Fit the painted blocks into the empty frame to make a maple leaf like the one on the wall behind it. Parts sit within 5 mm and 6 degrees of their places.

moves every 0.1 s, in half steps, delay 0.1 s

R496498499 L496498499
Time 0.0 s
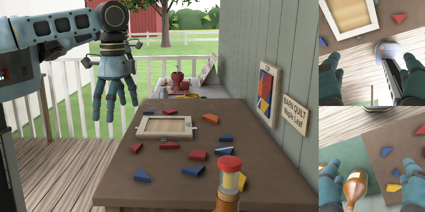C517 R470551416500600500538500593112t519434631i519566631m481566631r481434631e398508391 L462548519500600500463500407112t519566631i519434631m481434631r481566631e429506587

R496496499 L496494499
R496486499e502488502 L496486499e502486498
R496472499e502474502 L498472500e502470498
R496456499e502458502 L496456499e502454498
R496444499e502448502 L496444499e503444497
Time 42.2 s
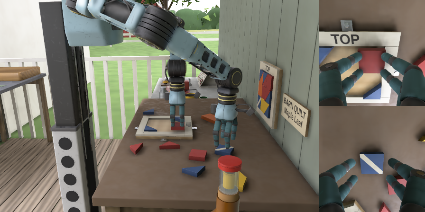C517 R553599469500600500452500412059t518462631i519537631m481537631r481463631e495504438 L515598515500600500491500400034t519525630i519474630m481475631r481525630e515507583

hold
R496500502 L498500502
R496506502 L498502502
R496510502 L498504502
R498512500 L498506502
R498512500 L498508502
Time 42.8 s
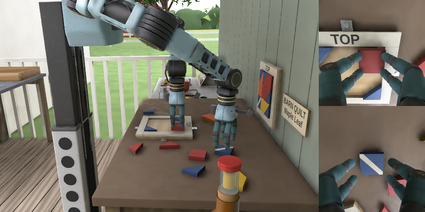C517 R553600469500600500452500412059t518462631i519537631m481537631r481463631e495504438 L515599515500600500491500400034t519525630i519474630m481475631r481525630e515507583

R498514500 L498508502
R496514502 L498508502
R496512502 L498508500
R498512502 L500508498
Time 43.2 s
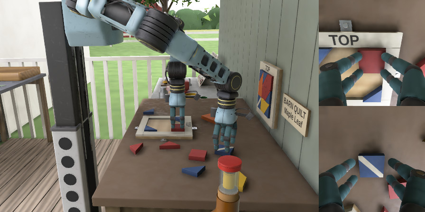C517 R553603469500600500452500412059t518462631i519537631m481537631r481463631e496506439 L516600515500600500491500400034t519525630i519474630m481475631r481525630e514508582

R498512502 L500506498
R498512502 L500506500
hold
L498502502500500500500
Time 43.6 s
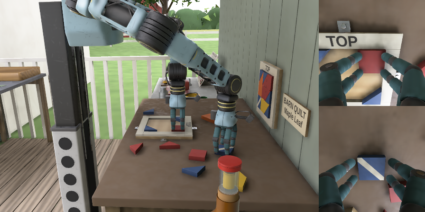C517 R553605469500600500452500412059t518462631i519537631m481537631r481463631e496507441 L516601515500600500491500400034t519525630i519474630m481475631r481525630e514509582

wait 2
Rt500502500i500498500m500498500r500502500 Li500515496m500514496
Rt500505500i500495500m500495500r500505500 L498500502t500494498i500511497m500511497r500489497
Lt500503500i500501500m500501500r500499500
Rt500505500i500495500m500495500r500505500 Lt500510501i500491501m500491501r500510501
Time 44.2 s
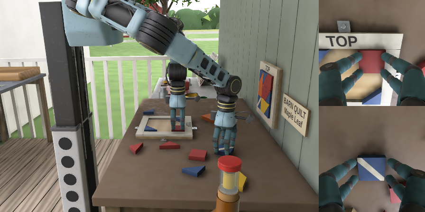C517 R553605469500600500452500412053t518465631i519535631m481534631r481465631e496507441 L516601515500600500491500400034t519525630i519475630m481475631r481525630e514509581

Rt500505500i500495500m500495500r500505500 Lt500512501i500488501m500488501r500512501
Rt500502500i500495500m500499500r500501500 Li500486501m500486501r500514501
Rt500503499i500495499m500495499r500505499 Li500491500m500490500r500507500
Rt500505498i500492498m500491498r500509498 Li500497500m500497500
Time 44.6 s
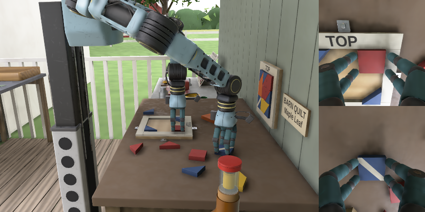C517 R553605469500600500452500412047t518468631i519532631m481532631r481468631e496507441 L516602515500600500491500400057t519536631i519463631m481464632r481536631e514509581

hold
Rt500504499i500493499r500507499 Li500501500r500499500
Rt500506500i500492499m500492499r500508499 L498496502m500501500
Rt500506500i500492499m500492499r500508499 L500488502
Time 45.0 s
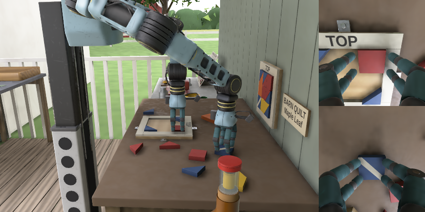C517 R553605469500600500452500412037t518473630i519526630m481525630r481474630e496507441 L516602515500600500491500400059t519537631i519462631m481462631r481538631e514509581

Rt500506500i500491499m500491499r500509499 L500478502
Rt500506499i500490498m500490498r500510498 L507472509500506500500
Rt500507498i500489497m500488497r500512497 L516470521500512500500
Ri500487497m500487497r500513497 L535474539500524500500
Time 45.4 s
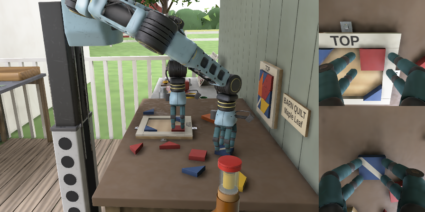C517 R553604469500600500452500412034t518475630i519525630m481525630r481475630e496507441 L516598516500600500489500401059t519537631i519462631m481462631r481537631e514507582

Rt500508498i500486496m500486496r500514496 L553484558500536502500
L571494574500548502500
L582498587500554500500
L588500593500558500500
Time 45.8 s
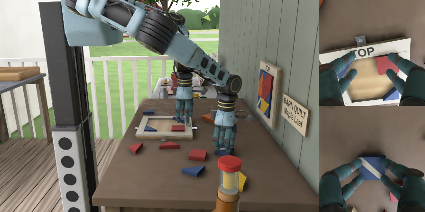C517 R553604469500600500452500412034t518475630i519525630m481525630r481475630e496507441 L525596525500600500468500405059t519537631i519462631m481462631r481537631e517503590

L591498597500560500500
R496502500 L591500597500562500500
R496498500 L593498596500562498500
R498484500 L586502591502560498500
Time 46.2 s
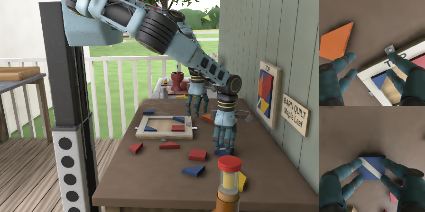C517 R553604469500600500452500412034t518475630i519525630m481525630r481475630e496507441 L541596541499600500438499422059t519537631i519462631m481462631r481537631e517500600

R496466502 L577506584502554498500
R491450511500494500500 L560512567502544500500
R480444522500484500500 L542518551500532500500
R462454543500468500500 L525516530500520500500
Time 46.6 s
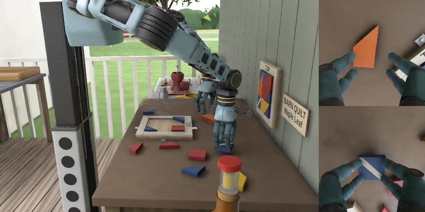C517 R553599470500600500454500411034t518475630i519525630m481525630r481475630e495504438 L554597554500600500418500443059t519537631i519462631m481462631r481537631e516500606

R445470563500452500500
R429484584500436500500 L504502506
R416494600500426502500
R409496608500420502500
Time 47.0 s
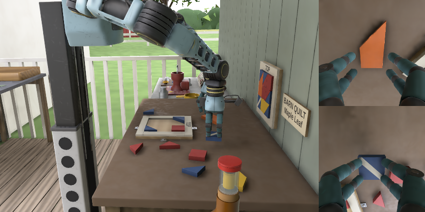C517 R544594481501600500480500402034t518475630i519525630m481525630r481475630e495501435 L556599557499600500414500448059t519537631i519462631m481462631r481537631e516501606

R407500610500418502500e523498532
R407498610500418502500
R407500610500418502500
R407500610500418502500
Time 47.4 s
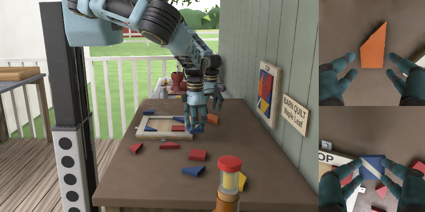C517 R529594499500600499527499404034t518475630i519525630m481525630r481475630e498500439 L556599557500600500414500448059t519537631i519462631m481462631r481537631e516501606

R407500610500418502500
R407498610502418500500
R407498608502418500500
R409498610502416500500
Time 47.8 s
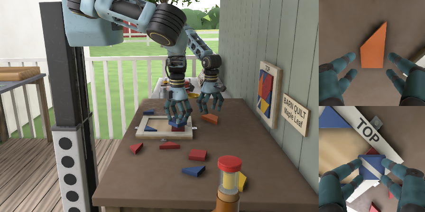C517 R514594517500600499569499427034t518475630i519525630m481525630r481475630e502502450 L556599557500600500414500448059t519537631i519462631m481462631r481537631e516501606

R407500608500416502500
R412504602500422502500
R422510593500430502500
R436516576502444500500
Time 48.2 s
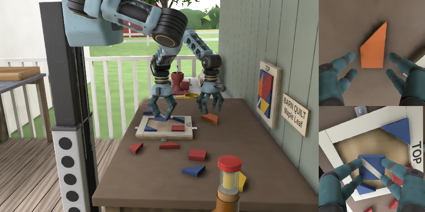C517 R499595535500600499594500467034t518475630i519525630m481525630r481475630e506505466 L556599557500600500414500448059t519537631i519462631m481462631r481537631e516501606

R452520554502458500500
R471514533502474500500
R483508515
hold
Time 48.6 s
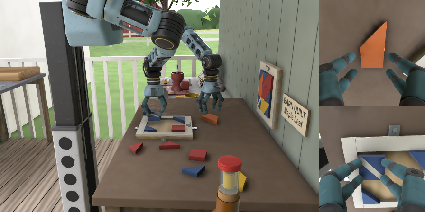C517 R492598545500600500599500490034t518475630i519525630m481525630r481475630e505508478 L556599557500600500414500448059t519537631i519462631m481462631r481537631e516501606

hold
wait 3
R500500496 L496498496
hold
hold
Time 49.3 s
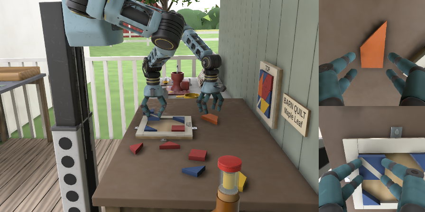C517 R491598545500600500600500491034t518475630i519525630m481525630r481475630e505508478 L556599557500600500414500448059t519537631i519462631m481462631r481537631e516501606

R498500496
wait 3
L498500498
R498502500 L498504498
R496504502 L498508498
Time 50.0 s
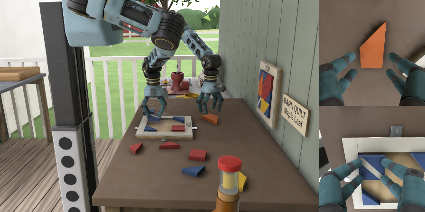C517 R491598544500600500600500491034t518475630i519525630m481525630r481475630e505508478 L556599556500600500414500448059t519537631i519462631m481462631r481537631e516501606

R496506500 L498512500
R498506500 L498514500
R498506498 L496514500
R498508500 L498512498
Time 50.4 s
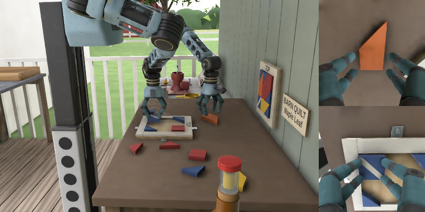C517 R491599545500600500600500491034t518475630i519525630m481525630r481475630e504508479 L556601556499600500414500448059t519537631i519462631m481462631r481537631e516503605

R496508500 L498512498
R494508503 L498512498
R494508503 L496514498
L498512500
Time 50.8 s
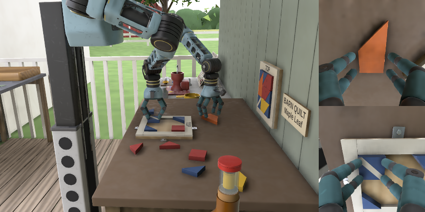C517 R491601545500600500600500491034t518475630i519525630m481525630r481475630e504509479 L556604556499600500414500448059t519537631i519462631m481462631r481537631e515504604

R498504500 L498508500
hold
hold
hold
Rt500506498i500489497m500488497r500512497 Lt500495500i500505500m500505500r500495500
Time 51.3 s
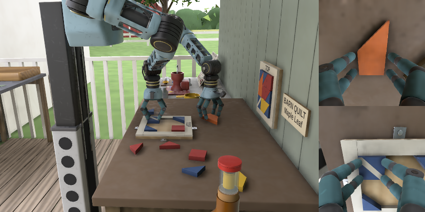C517 R491601545500600500600500491034t518475630i519525630m481525630r481475630e504510480 L556605556500600500414500448059t519537631i519462631m481462631r481537631e515505603

Rt500499500i500498499m500498499r500503499
Rt500491501i500508501m500508501r500492501 Lt500495500i500505500m500505500r500495500
Rt500488501i500512501m500512501r500488501 Lt500495500i500505500m500505500r500495500
Rt500488501i500514501m500514501r500486501 Lt500495500i500505500m500505500r500495500
Rt500494500i500509500m500509500r500491500 Lt500499500i500502500m500502500r500498500
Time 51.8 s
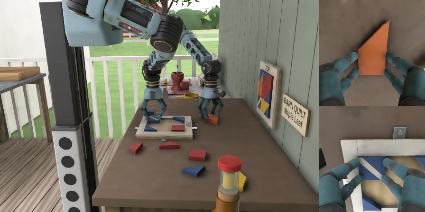C517 R491601545500600500600500491046t518468631i519530631m481530631r481470631e504510480 L556605556500600500414500448049t519532631i519467631m481467632r481532631e515505603

R498498498t500499500i500503500m500503500r500497500 Lt500496499i500508498m500508498r500492498
Lt500495499i500509498m500509498r500492498
Rr500501500
Lt500494499i500509499m500509499r500492499
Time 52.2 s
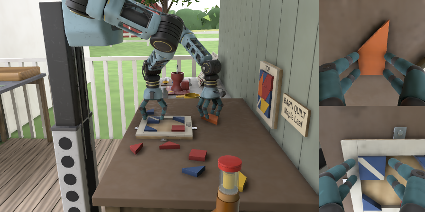C517 R491601545500600500600500491059t518463631i519538631m481538631r481462631e504510480 L556605557500600500414500448043t519529631i519470631m481470631r481529630e515505603

R498492500 Lt500493499i500509499m500509499r500492499
R498482500 Lt500493499i500509499m500509499r500491499
R503472492500506500500 Lt500494499i500510498m500510498r500489498
R508468475500518500500 Lt500493498i500511497m500511497r500488497
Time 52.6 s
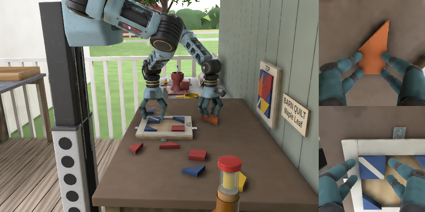C517 R491600545500600500600500491059t518463631i519538631m481537631r481463631e504509479 L556605557500600500414500448034t519525630i519475630m481475630r481525630e515505603

R520474452500538500500 Lt500492498i500513497m500513497r500487497
R534484425500558500500 Lt500491498i500514496m500514496r500485496
R546494400500578500500
R554498383500594500500
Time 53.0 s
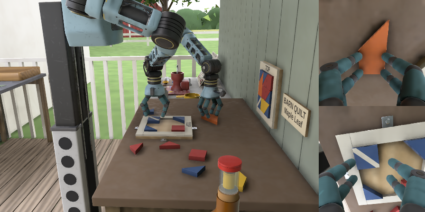C517 R494596539500600500596500473059t518463631i519538631m481537631r481463631e505507472 L556604557500600500414500448034t519525630i519475630m481475630r481525630e515505603

R557500373500604500500
R559500367498608500500
R559500365498608500500
R561500364498608500500 L496500498
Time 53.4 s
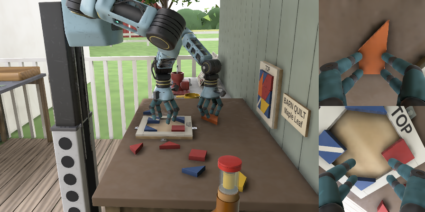C517 R503596519500600501567501425059t518463631i519538631m481537631r481463631e502505451 L556604556500600500414500448034t519525630i519475630m481475630r481525630e515505603

R561500364498608500500 L496488498
R561500366498608500500 L496470498
R559498367498608498500e446480426 L490452499500496498500
R559498367498608498500e448480436 L471446494500488498500
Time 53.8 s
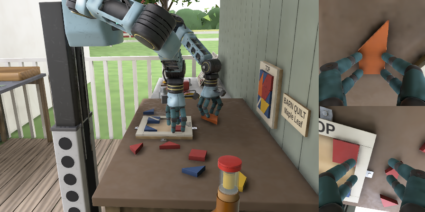C517 R514596496499600500510500400059t518463631i519538631m481537631r481463631e492503433 L556603556500600500414500448034t519525630i519475630m481475630r481525630e515504604

R557498367498606498500e451482446 L445452489500474500500e504462528
R559498366500608500500e456486456 L416466481500458500500
R559500366500608500500 L391480473500444502500
R561500366500608498500 L371492469500434502500
